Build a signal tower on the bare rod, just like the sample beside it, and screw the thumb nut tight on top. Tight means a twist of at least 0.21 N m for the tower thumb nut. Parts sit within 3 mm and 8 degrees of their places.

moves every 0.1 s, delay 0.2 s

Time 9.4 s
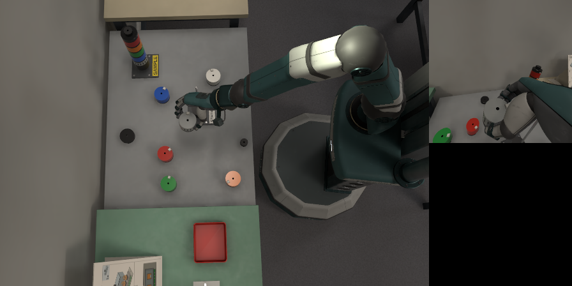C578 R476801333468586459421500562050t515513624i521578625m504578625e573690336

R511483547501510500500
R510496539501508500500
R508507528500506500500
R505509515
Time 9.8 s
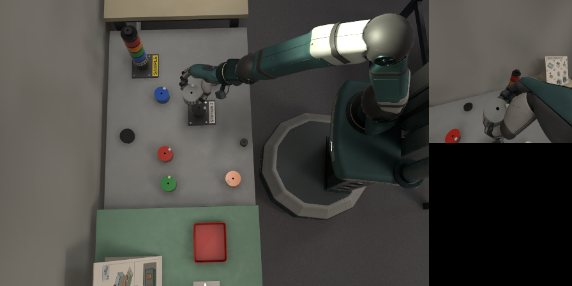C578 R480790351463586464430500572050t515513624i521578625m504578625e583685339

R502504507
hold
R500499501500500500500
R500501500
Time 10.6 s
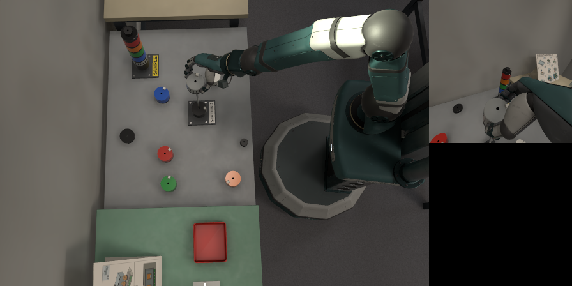C578 R482793359461586466434500575050t515513624i521578625m504578625e582686342

R501511500
R501513500
R500523500
R500533500
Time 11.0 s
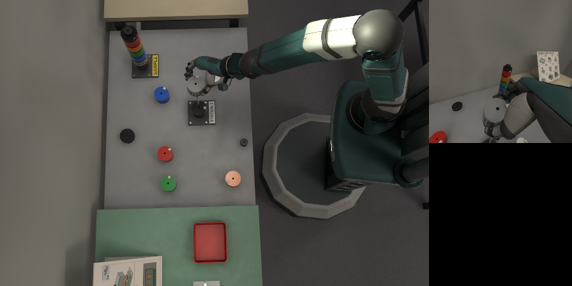C578 R482798359461586466434500575050t515513624i521578625m504578625e578688343

R500540500
R500542501
R500543501
R500543501
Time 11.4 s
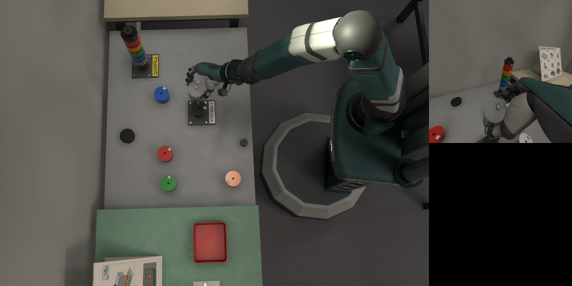C578 R482811359461586466434500575050t515513624i521578625m504578625e569693345

R500543500
R500544500
R501543501
R501541501
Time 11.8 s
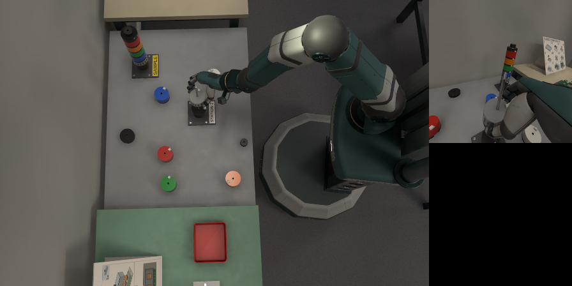C578 R482829359461586466434500575050t515513624i521578625m504578625e555704349

R501533501
R500524500t500511499i500493500m500497500
R500513501t500504500i500498500m500499500
Rt500499500i500501500m500501500
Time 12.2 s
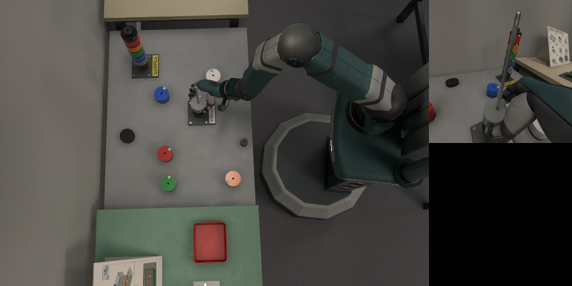C578 R482846359461586466434500575050t515513624i521578625m504578625e545717351

Rt500497500i500503500m500503500
Rt500495500i500505500m500505500
Rt500492500i500509500m500510500
Ri500507500m500508500
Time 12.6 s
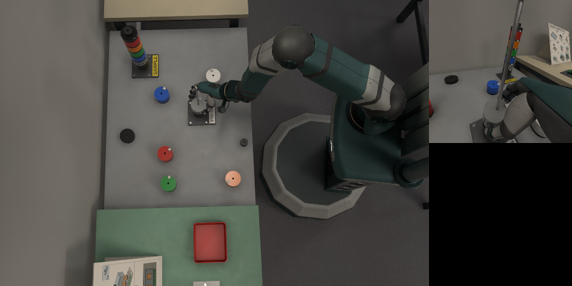C578 R482849359461586466434500575054t515511624i521580625m504579625e543720352

Rt500497500
hold
Rt500501500
Rt500501500
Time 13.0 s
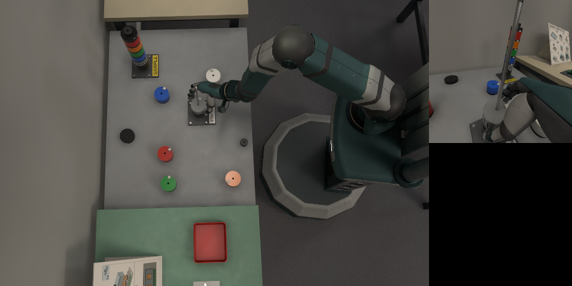C578 R482849359461586466434500576069t515505624i521588626m504588625e543720352

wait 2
R505499496
R510497494500499500500
R510498497500500500500
R509499502500501500500
R509500505
R510500504500501500500i500497500
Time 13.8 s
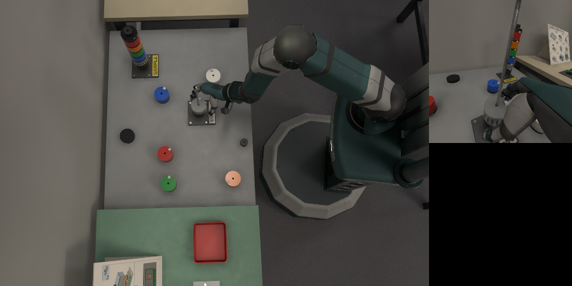C578 R485848358461586466434500575069t515505624i521590625m504588625e544719352

R511501502500501500500
R510502501500501500500
R510503499i500496500
R510503498
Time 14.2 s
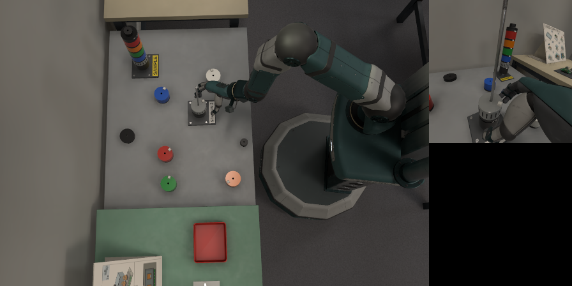C578 R489848360460586467436500577069t515505624i521590625m504588625e544718353

R509503497
R508503496
R508503494
R508503494
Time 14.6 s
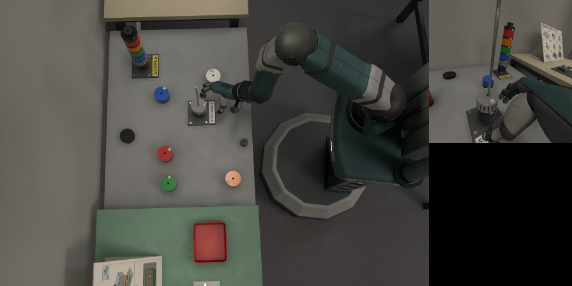C578 R493849359460586468436500577069t515505624i521588625m504588625e544719353

R509502498
R509501503500501500500
R507500505i500501500
R503500503500501500500i500502500
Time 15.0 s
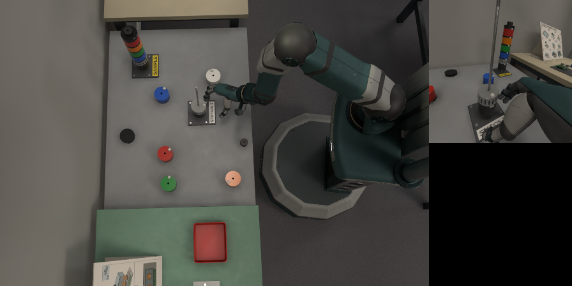C578 R497850358460586467436500577068t515505624i521587625m504588625e544719353

hold
hold
R495495509499502500500t500496500i500504500m500504500
R489488520499505501500i500504500
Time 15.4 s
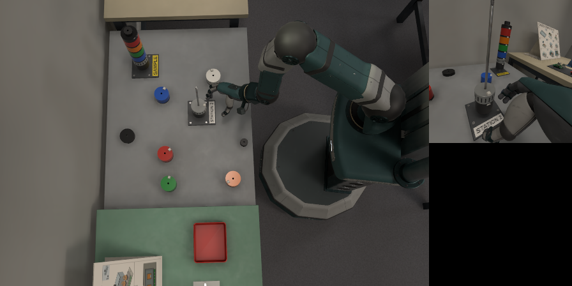C578 R498851359460586468437500578068t515505624i521588625m504588625e544719354

R486482532498508502500
R484480539498510503500
R478481541498510503500
R471484539498508504500
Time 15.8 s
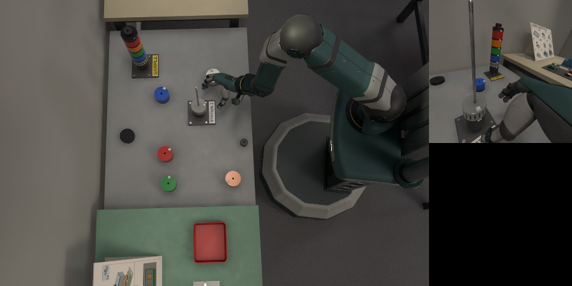C578 R494845369456584470444500583076t515501624i521592625m504592625e547716357

R464488535498506503500
R458492530499504503500
R455497524499503503500
R453503517499501503500
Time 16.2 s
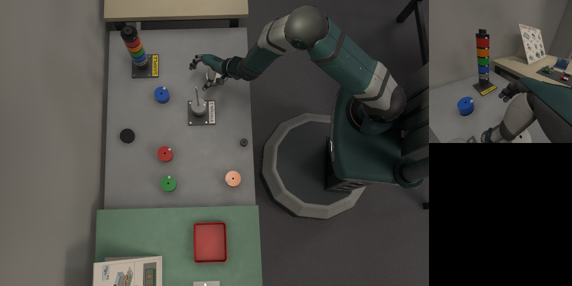C578 R480839383449581472453501588076t515501624i521592625m504592625e550715362

R454512507499499502500
R457521497499498502500
R467528485499497503500
R478531477500496503500
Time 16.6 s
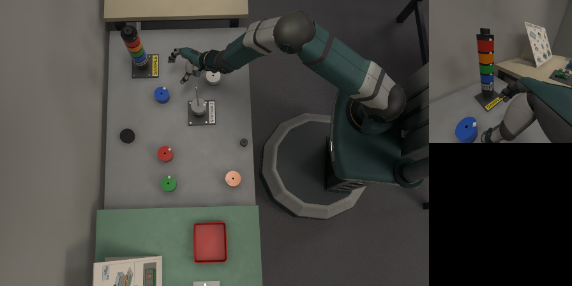C578 R460842389446579471454501589076t515501624i521592625m504592625e545723363

R488527477500496502500
R494520482
R499510491
R500503496
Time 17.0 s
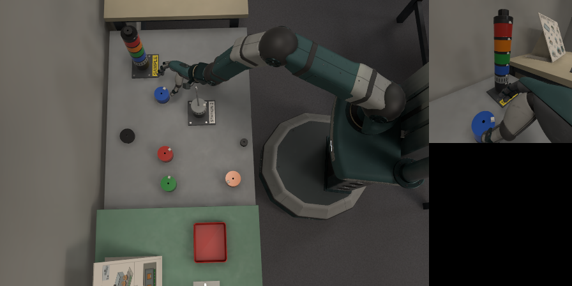C578 R451853380445577468449500586076t515501624i521592625m504592625e537736360

R500500499500500500500
hold
R499501500
R497507498500499500500
R494514495
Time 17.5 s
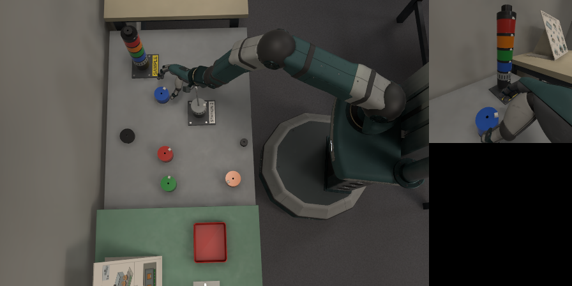C578 R451855379445577467449500586076t515501624i521592625m504592625e536738360

R491518494500499500500
R490518494500498500500t500505500i500494500m500495500
R492517495
R493514496t500505500m500495500
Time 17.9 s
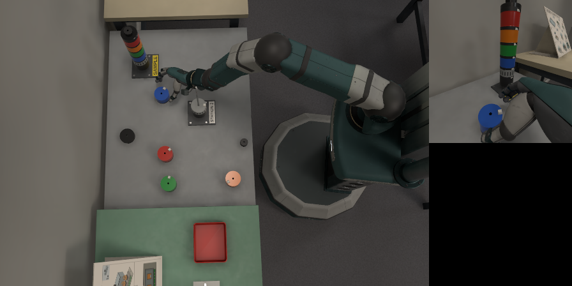C578 R449859377446577466447500585076t515501624i521592625m504592625e534743359

R496508498t500505500i500495500m500495500
R499503499t500504500i500495500m500495500
Rt500504500i500495500m500495500
Rt500504500i500495500m500495500
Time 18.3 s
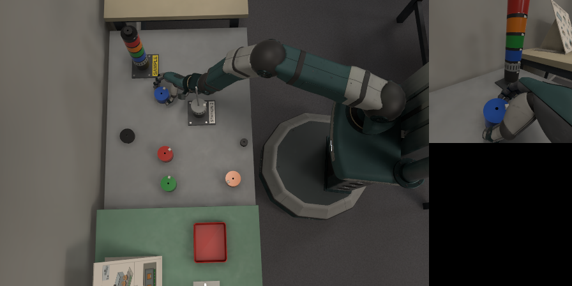C578 R446865375447577465446501584065t515507624i521586625m504587625e533750358

Rt500504500i500495500m500495500
Rt500504500i500495500m500495500
Rt500499500i500501500m500495500
Rt500502500i500499500m500499500
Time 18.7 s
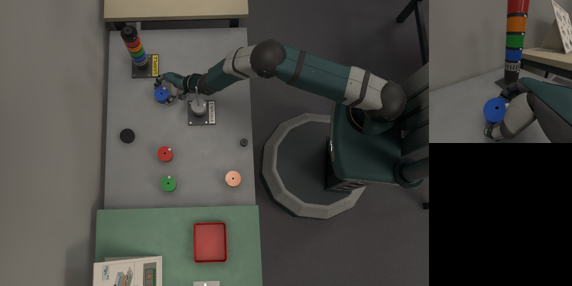C578 R446865375447577465446501584054t515511624i521580625m504580625e533750358

Rt500508500i500496500
Rt501514499i500492499m500498499
Rt501515499i500492499m500496499
Ri500490499m500494499
Rt501514498
hold
R500497500
R500486501
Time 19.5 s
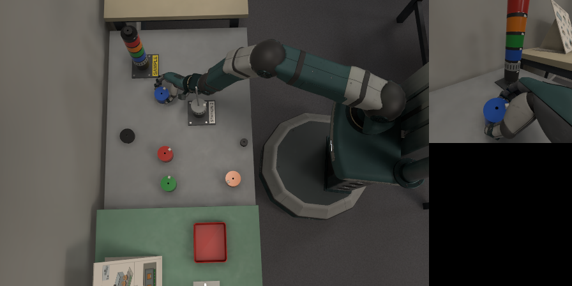C578 R446865375447577465446501584051t515513625i521578625m504578625e533750358

R501473503
R505461508500501500500
R507454512500502500500
R509451513500502500500
